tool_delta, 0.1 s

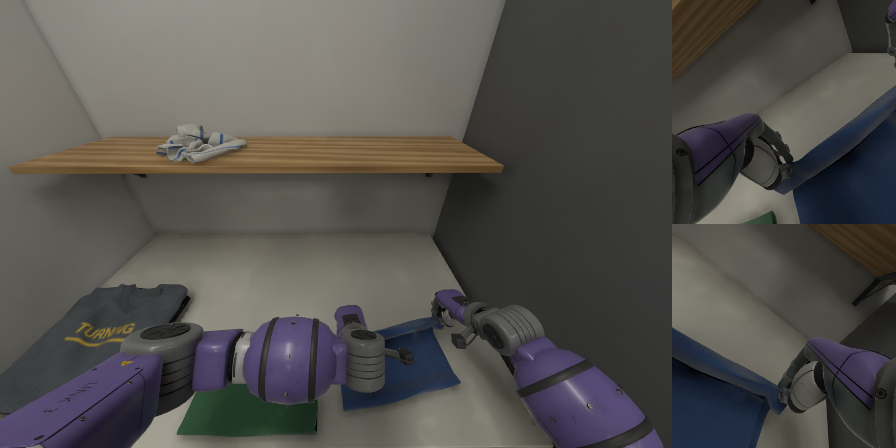R 273 550 354, -3 99 17, -13 -17 98, 0, tips 12 44 122, 16 59 126, 3 55 125, -12 50 122. L 41 550 311, -2 99 17, 12 17 -98, 0, tips 16 -43 122, 23 -58 125, 4 -57 124, -13 -53 122. Base. Head 0 34. Camera 1452, 0 56 83, 100 0 0

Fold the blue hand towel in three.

R501477506497499501500t506523488i503479491m501492496r500500500 L499523505502499500500t503479489i497517493m500507497r500500500 B500500500 E500500
